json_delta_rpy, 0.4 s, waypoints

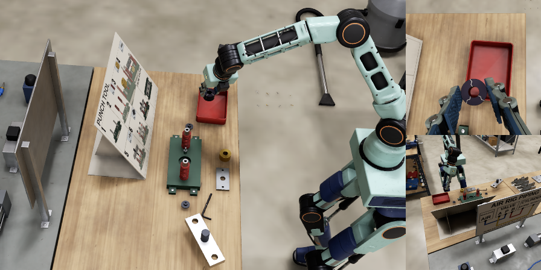R 601 -209 1063, 13 -40 -91, -96 -29 -1, 39. Base. Camera 739 1086 2410, -6 -63 -77, -100 0 8

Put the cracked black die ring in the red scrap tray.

{"arm": {"position": {"x": -20.7, "y": -55.7, "z": -48.5}, "rotation": {"roll": -0.6, "pitch": 0.2, "yaw": 6.3}, "grip": 0.21}}
